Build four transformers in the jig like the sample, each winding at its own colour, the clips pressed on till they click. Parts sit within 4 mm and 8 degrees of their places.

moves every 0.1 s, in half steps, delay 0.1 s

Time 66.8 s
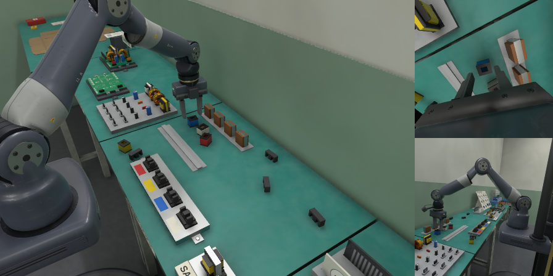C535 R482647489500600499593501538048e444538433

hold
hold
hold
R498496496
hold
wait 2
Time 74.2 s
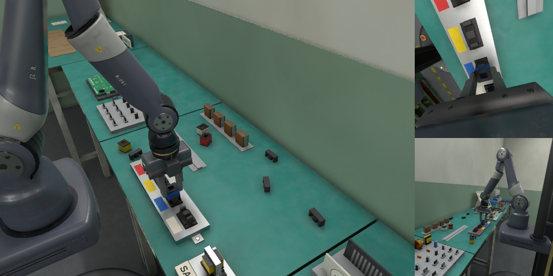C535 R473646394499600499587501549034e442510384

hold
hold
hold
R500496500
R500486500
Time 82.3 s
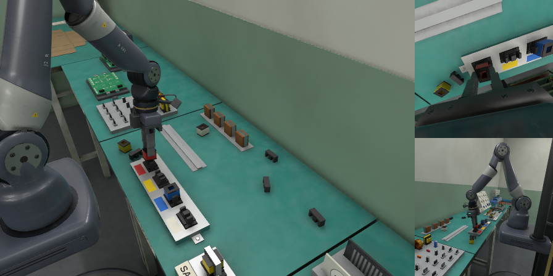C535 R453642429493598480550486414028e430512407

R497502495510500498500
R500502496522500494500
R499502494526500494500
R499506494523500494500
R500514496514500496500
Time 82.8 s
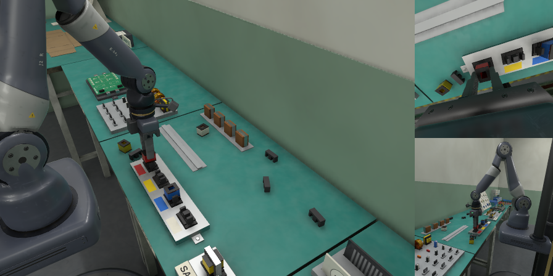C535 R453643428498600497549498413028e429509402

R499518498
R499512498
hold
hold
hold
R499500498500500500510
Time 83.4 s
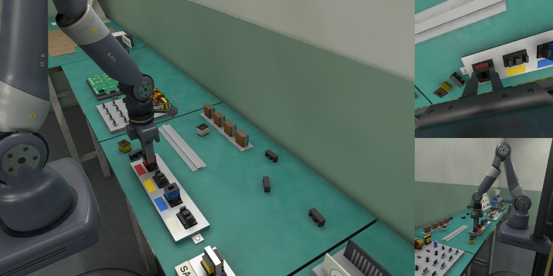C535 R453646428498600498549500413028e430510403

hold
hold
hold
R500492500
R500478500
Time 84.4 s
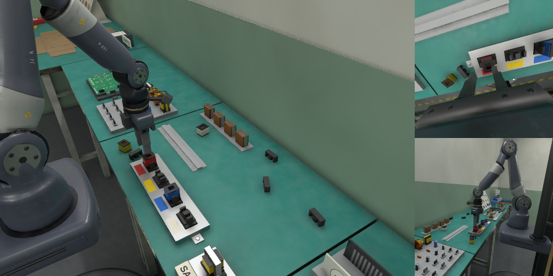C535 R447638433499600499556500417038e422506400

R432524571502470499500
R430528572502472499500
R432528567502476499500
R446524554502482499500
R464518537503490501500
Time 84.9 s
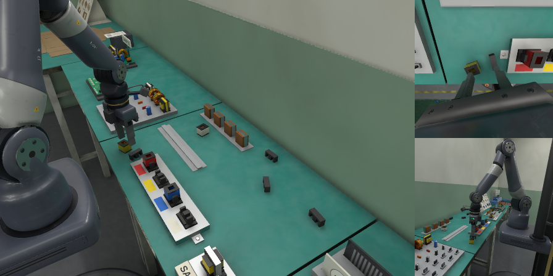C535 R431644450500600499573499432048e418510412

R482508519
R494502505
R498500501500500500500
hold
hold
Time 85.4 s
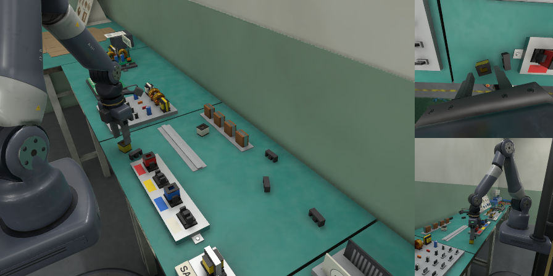C535 R427646454500600499575499434048e415513417

R501514497
R501530497
R499530498
R499520498
R501510497
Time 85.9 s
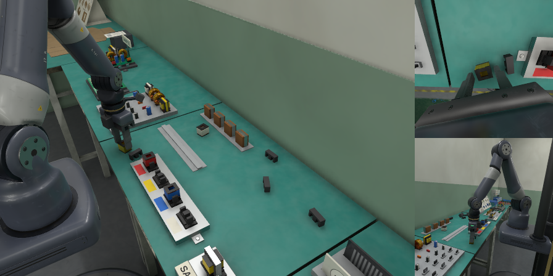C535 R427652454500600499575499434048e417516422

hold
hold
R499498498500500500460
R499498498500500500460
R499500498500500500460
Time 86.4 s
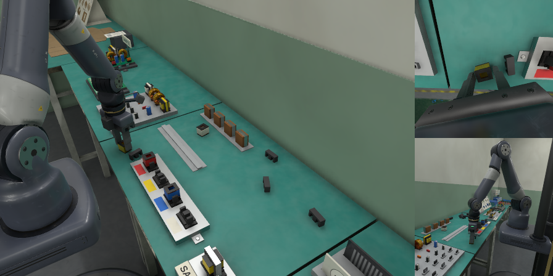C535 R427653454500600499575499434034e417516422

R502500499500500500466
R501498497
R501486497
R505472496502496499500
R517458485504486500500
R531452472504476500500
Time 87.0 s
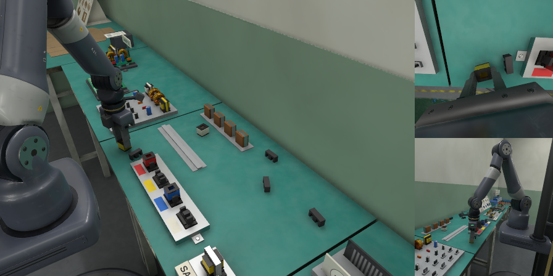C535 R428649453500600500577500436034e417513417

R539456466504468500500
R541464465504464500500
R543472465503464503500
R543478465503466503500
R545482464505464502500
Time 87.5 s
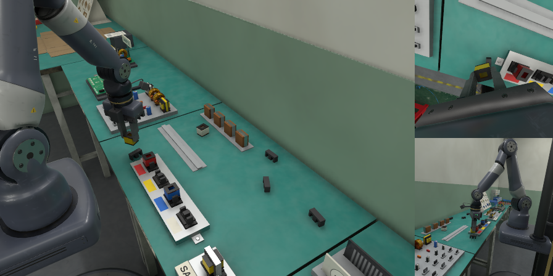C535 R439639445498600505593504463034e420507403

R542484463505464502500
R540486464503464503500
R541488465503464503500
R543490465503464503500
R542492463504464505500
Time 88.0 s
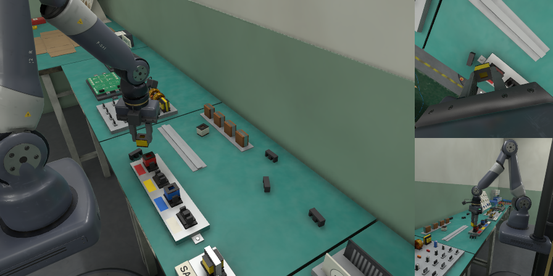C535 R449635436493599508599507493034e423506397

R542496463504464505500
R540498464503464503500
R540500464502464504500
R540504464502464504500
R539510464502466504500
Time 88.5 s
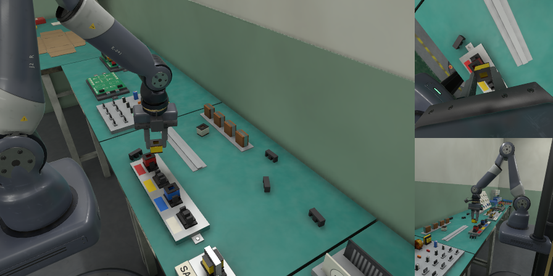C535 R462635425485599507595512530034e432507393

R534514469502470504500
R523520478502478504500
R514522487501488502500
R506514493
R501502497499498498500
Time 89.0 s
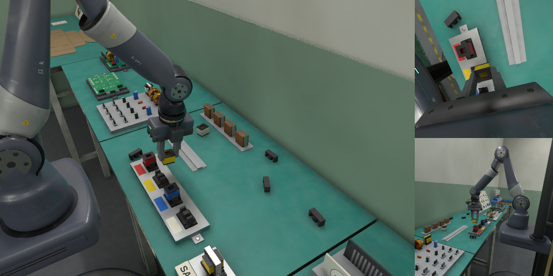C535 R469639419481598505586514549034e440511394

hold
R498498501500500500500
R497500497
R492500482
R485500467
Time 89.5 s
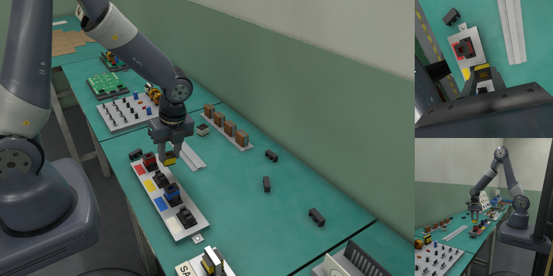C535 R469640419481598505586514550034e440511394

R479502464
R479504470
R486506480
R492508488
R496508495
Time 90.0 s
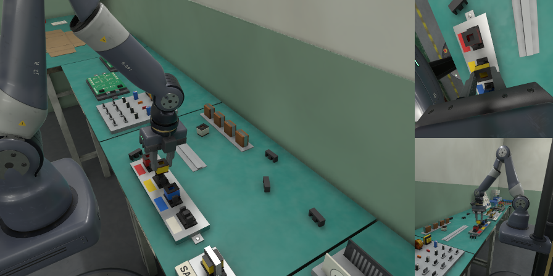C535 R464641411481598505586514550034e439509390

R499506498
R501502497
R502500495499500498500
R500502496
R497502497499500498500
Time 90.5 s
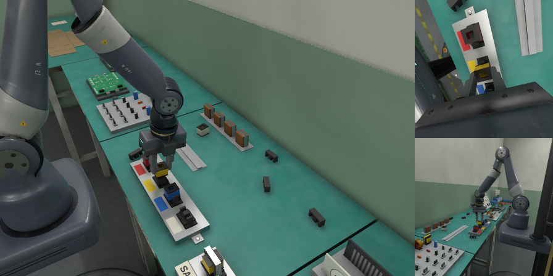C535 R464642411482598505586514549034e439510390

R496502500498500490500
R496502500495500480500
R496504500493500475500
R496508500494500477500
R498514501496500486500
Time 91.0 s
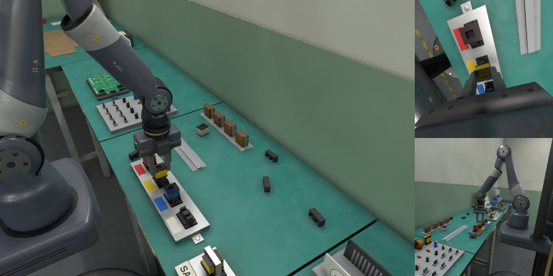C535 R463643411497600500587503549034e434508392

R499516498
R499512498
hold
hold
R499500498502500499510
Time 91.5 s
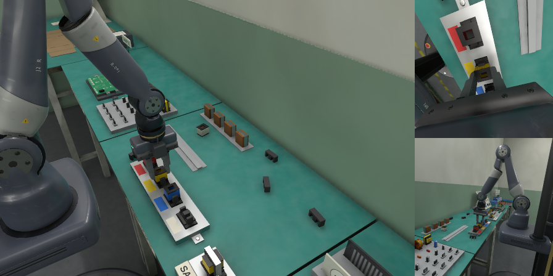C535 R463646411500600499587500549034e436509394

hold
hold
hold
R500498500
R500486500
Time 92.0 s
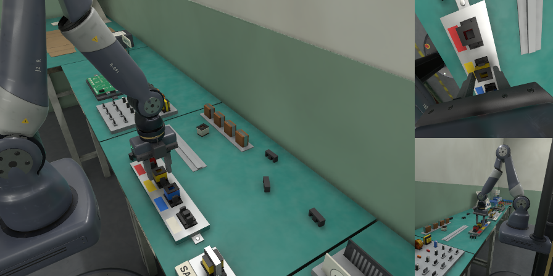C535 R463646411500600500587500549044e436509394

R500472500
R501460502500498500500
R504456509
R515472533500496500500
R528496560500492500504
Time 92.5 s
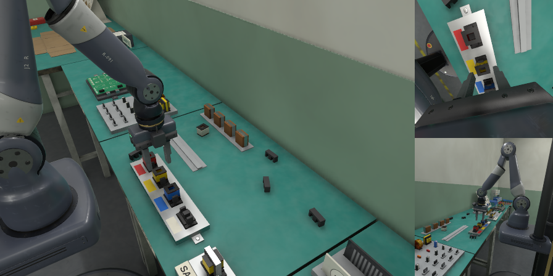C535 R464637414501600500586500551044e429506390

R537510580500490500500
R541514589500490500500
R542516595500490500500
R542518595500490500500
R544518594503492501500
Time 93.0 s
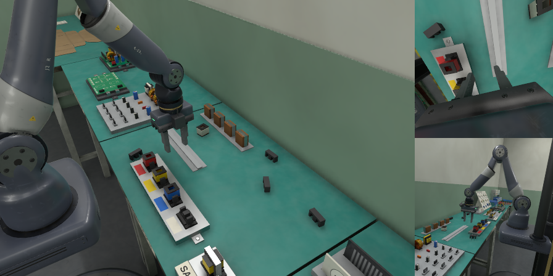C535 R475641439500600499581501559048e438514406

R543516593503492501500
R543514593502492499500
R540514592502492499500
R540512585502494499500
R536508578500496500500
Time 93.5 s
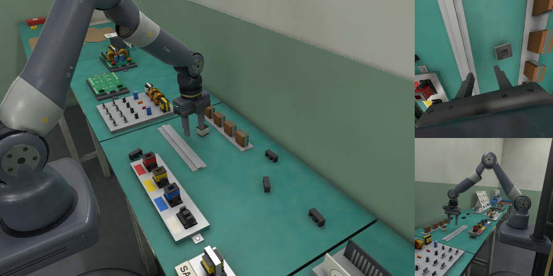C535 R487646464500600499577501564048e446528420

R527504558500496500500
R515502533502498499500
R506498513
hold
R499498498
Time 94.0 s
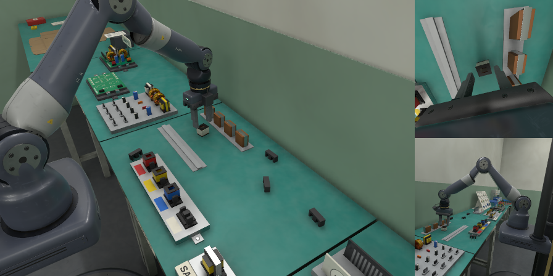C535 R491647474500600500576500565048e448534425

hold
R499502498
R499514498
R501528497
R501528497
R499520498
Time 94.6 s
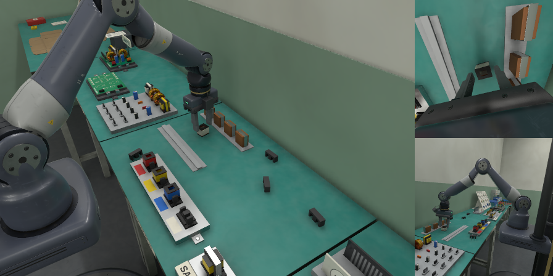C535 R492652474500600500576500565048e450536427

R498508496
R498502496
hold
R499498498500500500460
R499498498500500500460
R499498498502500499460
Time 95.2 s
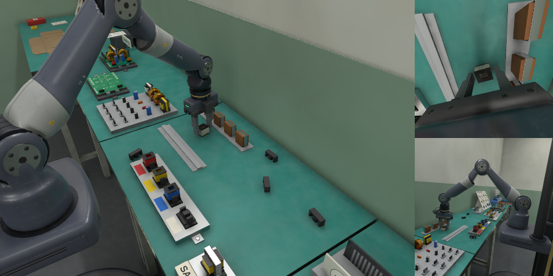C535 R491653474500600499576500565042e450537427

R499498498502500499462
hold
hold
R498496496
R499488494
R500478485501502502500
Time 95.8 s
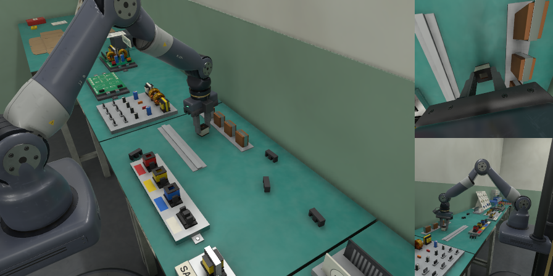C535 R491652473500600500576500565034e450536426

R498472457500504504500
R498470430501506506500
R496474411501506506500
R495478403501508506500
R495482399500508509500
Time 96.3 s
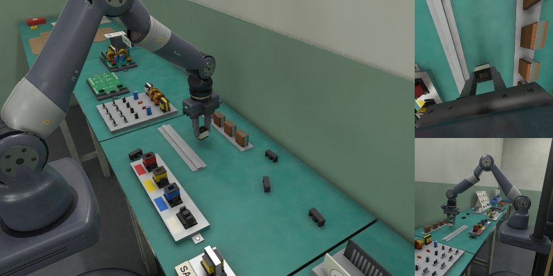C535 R491646455495600501579503561034e450526415

R497486398500506509500
R497488398500506509500
R496488396501508506500
R495488399501508506500
R495490399501506506500
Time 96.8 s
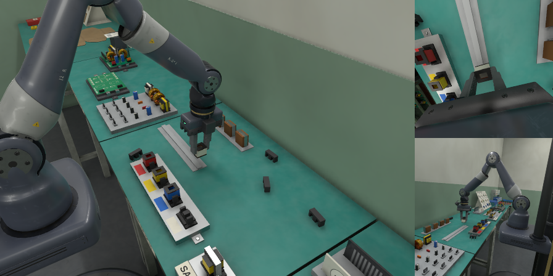C535 R490642427488599503583509555034e450518399

R497490398499506507500
R498492400499506507500
R498492400501506506500
R498492400500506504500
R496492405500504504500
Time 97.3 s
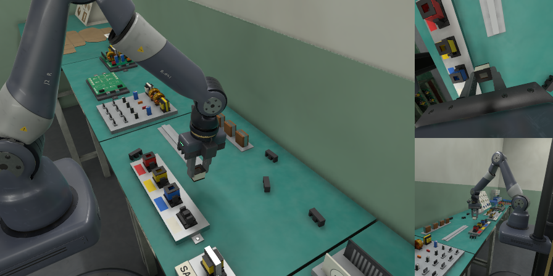C535 R489640402482598505585513551034e451515387

R497494418
R498496439
R498498463500502500500
R499498483
hold
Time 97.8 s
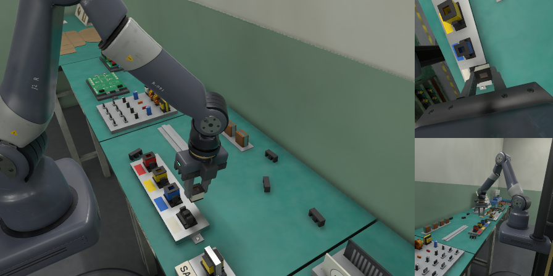C535 R489639385481598506586514549034e450514376

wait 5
R498500501
hold
R500500500
hold
hold
R491500485497498499500
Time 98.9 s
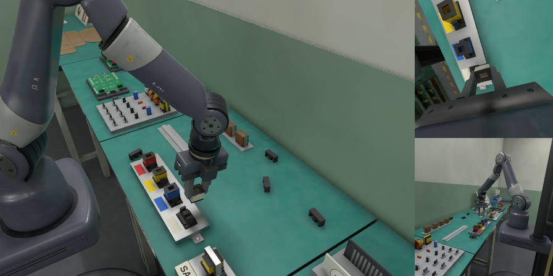C535 R489640385481598505586514549034e450514377

R483502468
R479504464
R480504467
R485506478
R490506489
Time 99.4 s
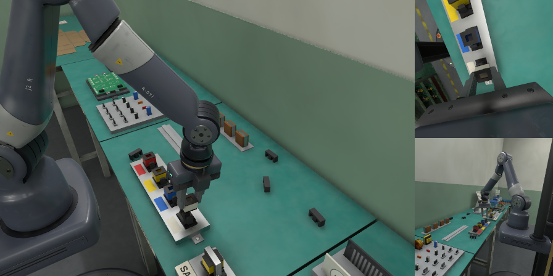C535 R484641378481598504586514550034e449513374

R496508495
R499506498
R501504497
R503502497
R498502496
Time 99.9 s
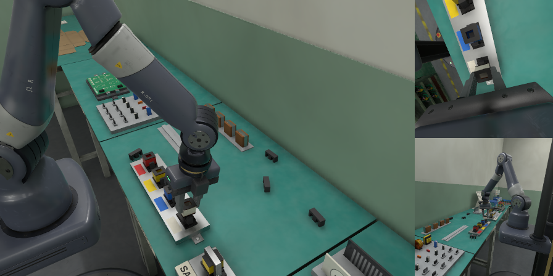C535 R484643376481598504585514550034e450513373

R495502498499500498500
R495500498497500488500
R496502500494500478500
R496504502493500475500
R497508503494500477500
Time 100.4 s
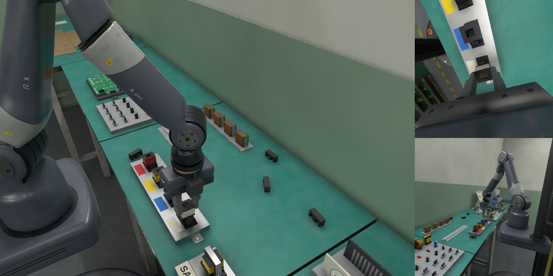C535 R483644376494600500587505549034e446511374

R496512502496500486500
R497516499
R500512500
R500504500
hold
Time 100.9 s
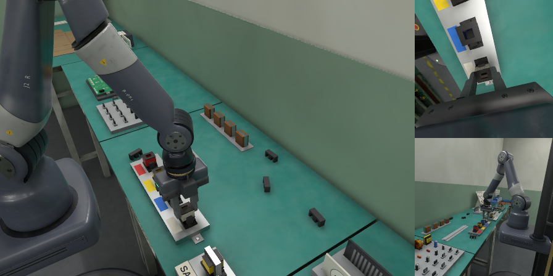C535 R483646377500600499587500549034e447511375

hold
R500502500500500500510
hold
hold
hold
R497492499
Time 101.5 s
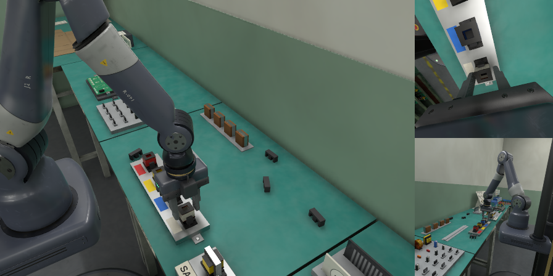C535 R483647377500600499587500549044e447511375

R497478499
R498460501
R499444503
R487448519500498500500
R467466548500494500500
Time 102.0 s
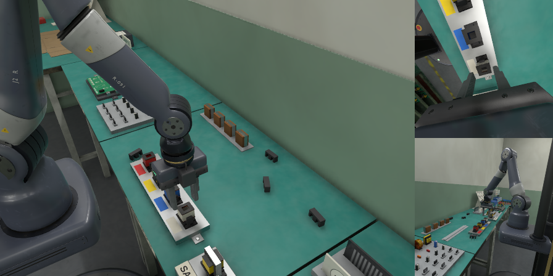C535 R482636378500600499587500550044e436506375

R452484573500492500513
R443496586500490500500
R440502590501490502500
R439506592503490501500
R440508590503488501500
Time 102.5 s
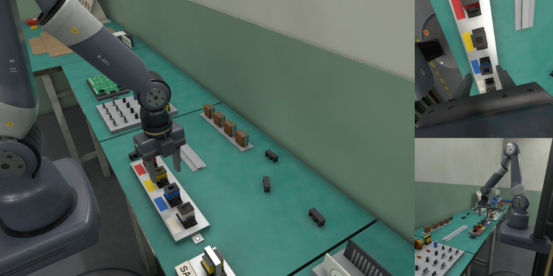C535 R467635401501600498582501557057e427504383

R438512590503488501500
R438514590503490501500
R440516590503490501500
R441520591503490501500
R440524590501490502500
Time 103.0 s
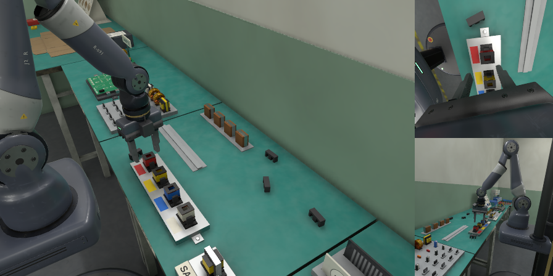C535 R450639426501600499575500566057e423505396

R444528583501490502500
R448536579503490501500
R462536562503492501500
R477532535
R489522514
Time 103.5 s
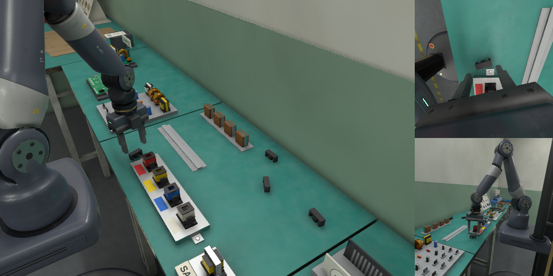C535 R438647444501600499570500571057e422512413

hold
hold
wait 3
R502500499
hold
R501498497
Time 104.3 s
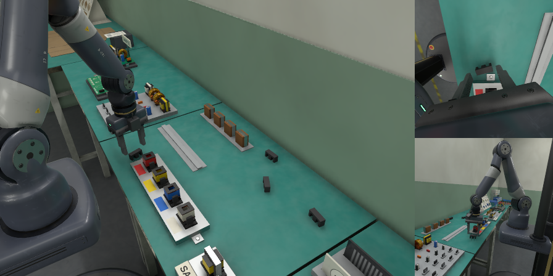C535 R438649444500600499570500571057e423512414

hold
hold
R501516497500498500500
R503530497
R501530497
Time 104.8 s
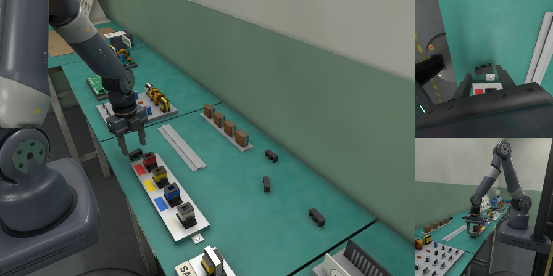C535 R438651444500600499570500572057e424514417

R501520497
hold
R499502498
R499500498500500500460
R499498498500500500460
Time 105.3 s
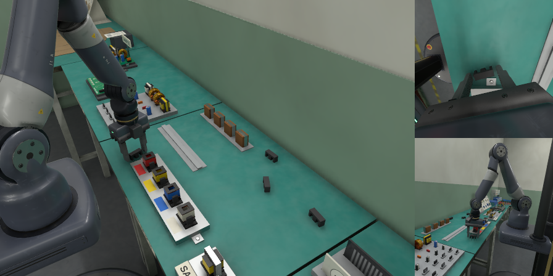C535 R438655444500600499570500572057e425516419

R501498497500500500460
hold
hold
R500500500500500500460
R500500500500500500460
R500500500500500500490
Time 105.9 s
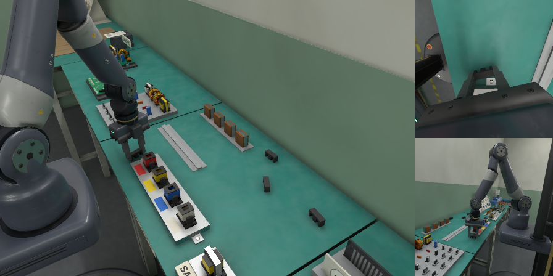C535 R439655444500600499570500572041e425516419

R499496498500500500490
R501486497500502500490
R503472497500504500500
R511458490502514499500
R517452483501526497500
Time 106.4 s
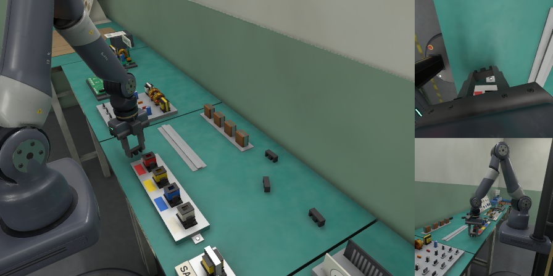C535 R439651444500600499572500570041e424514416

R522456481500534496500
R524468480498536496500
R524476480498536496500
R524480480498536496500
R523482478498538496500
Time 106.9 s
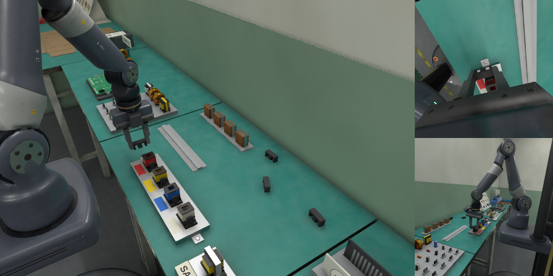C535 R446641438504600498592497540041e422508405

R523484478498538496500
R523488478498536496500
R524490480498536496500
R524490480498536496500
R523490478497536497500
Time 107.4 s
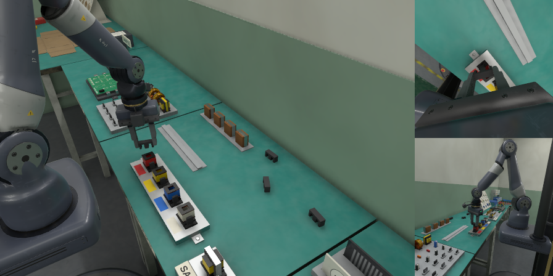C535 R452637433506600495600495505041e423507400

R523492478497536497500
R524494480497536497500
R523494478497536497500
R521494479497536497500
R521496479497538497500
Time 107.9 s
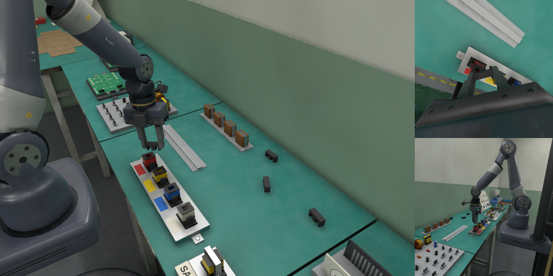C535 R459636427505599489595492471041e425507399

R521496479497536497500
R523496478497536499500
R521498479496536500500
R521500479496536500500
R521500479497536497500
